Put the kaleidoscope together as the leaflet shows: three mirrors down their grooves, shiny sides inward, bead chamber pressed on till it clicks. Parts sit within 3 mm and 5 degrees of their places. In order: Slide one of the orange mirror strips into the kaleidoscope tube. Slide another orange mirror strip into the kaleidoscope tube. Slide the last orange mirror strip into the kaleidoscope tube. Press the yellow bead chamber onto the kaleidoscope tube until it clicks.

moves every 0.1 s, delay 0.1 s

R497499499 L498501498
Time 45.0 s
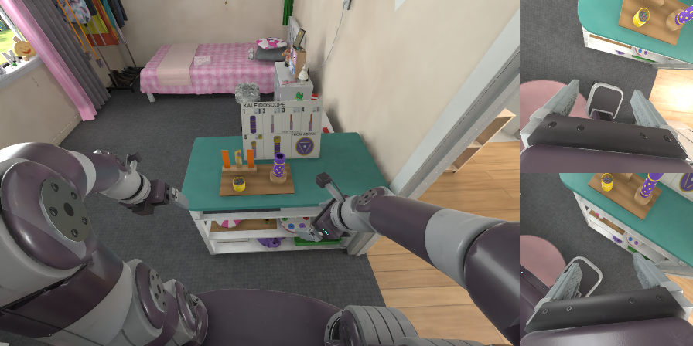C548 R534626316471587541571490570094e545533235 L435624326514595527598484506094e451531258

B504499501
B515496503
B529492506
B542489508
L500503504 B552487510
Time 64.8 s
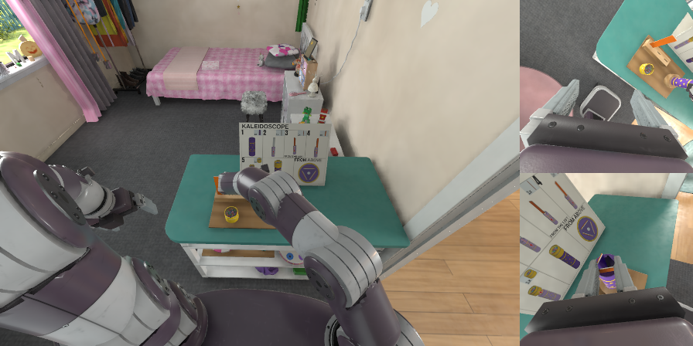C548 R518659374572556540548500412046e508584307 L416625319504595530591484539094e454531261

R489480502500496500500
R472482505500488501500
R455489507499480501500
R448496508499475500500
R448500509500473500500
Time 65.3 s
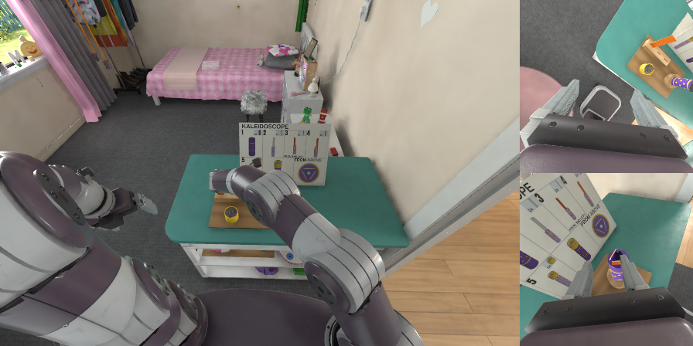C548 R504652377562557553565499424050e504580302 L416625319504595530591484539094e454531261

R450502509500472501500
R450502508500472501500
R450502507500472501500
R448503506499472501500
R448503506499473501500
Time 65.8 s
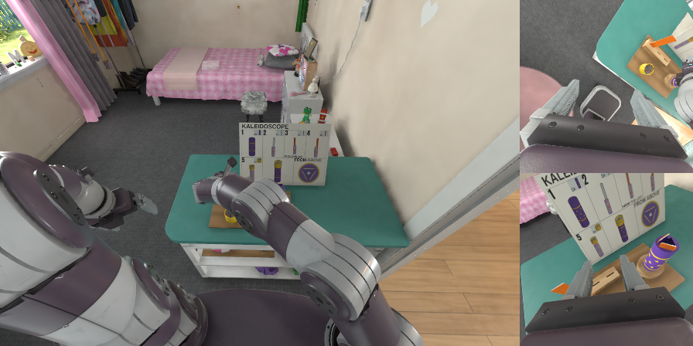C548 R478653382531558576593499463050e500580298 L416625319504595530591484539094e454531261

R449502506500475501500
R457501504500481502500
R469501502500487501500
R483500501500493501500
hold
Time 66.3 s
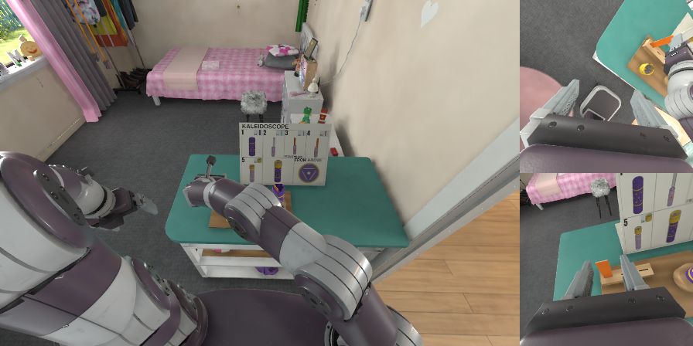C548 R457654384504559581600499495050e497584298 L416625319504595530591484539094e454531261

hold
hold
R501508508500499500500
R501516517
R502519519
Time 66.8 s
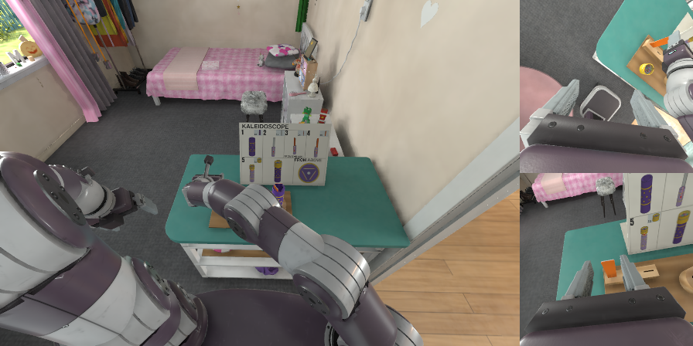C548 R456657387503559581600500497050e497588301 L416625319504595530591484539094e454531261

R502515515501499501500
R501508507
hold
R501498499
hold
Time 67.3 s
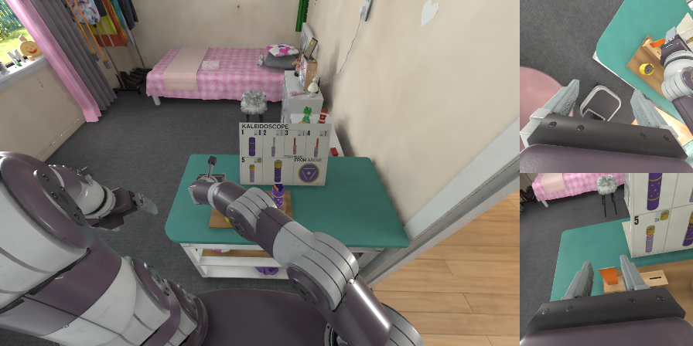C548 R456662392502559581600500498050e497593303 L416625319504595530591484539094e454531261

R501499500500500500460
R501499500500500500460
R501499499500500500460
hold
hold
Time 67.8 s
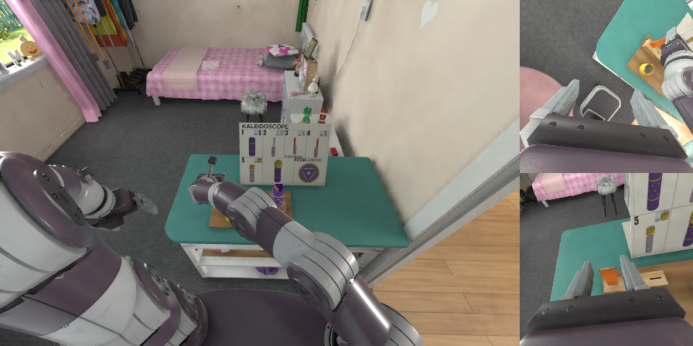C548 R456662392502559581600500498050e497593303 L416625319504595530591484539094e454531261

R501499499
R501499499500500500471
hold
R501497499
R501487499
R501474499
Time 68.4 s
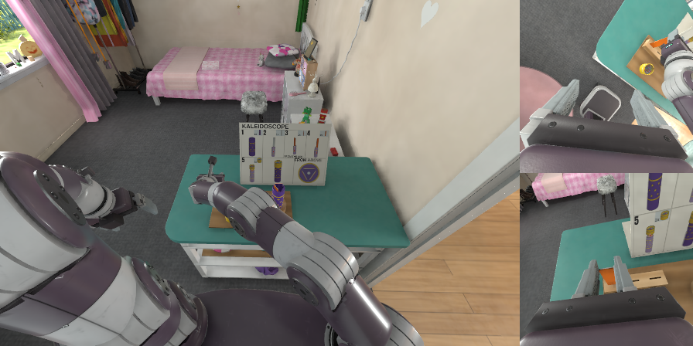C548 R456662392502559581600500498029e497591303 L416625319504595530591484539094e454531261

R504459498500496500500
R508449498500492500500
R519447496500487500500
R530449493501482500500
R538454491500479500500
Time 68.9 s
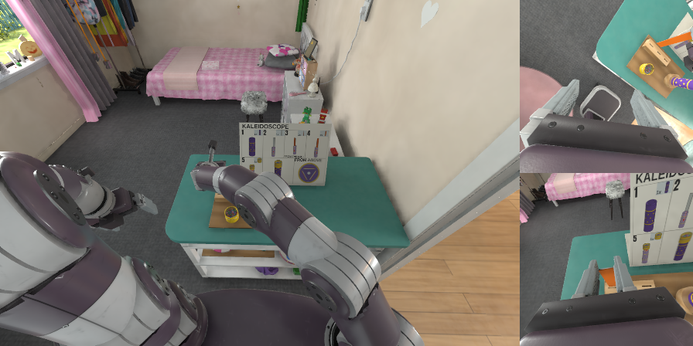C548 R461639391490558581599500512029e510569298 L417625319504595530591484539094e455531261

R542458489500477500500
R546463488500476500500
R549468486499475500500
R552475484499475500500
R555481484500475500500
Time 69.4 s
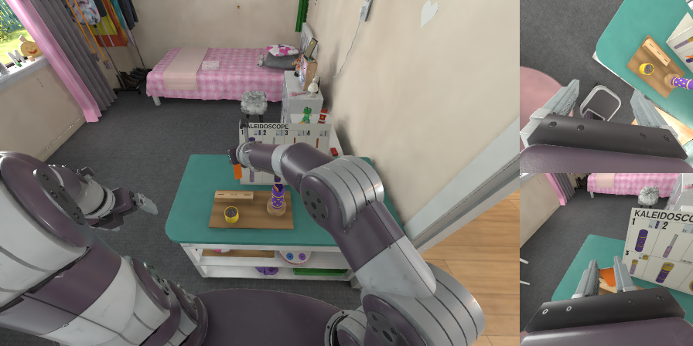C548 R483620385457557570586500552029e535556286 L416625319504595530591484539094e454531261

R557489484500475500500
R558496484500476500500
R556502485500479500500
R551506487499483500500
R539511490499488500500
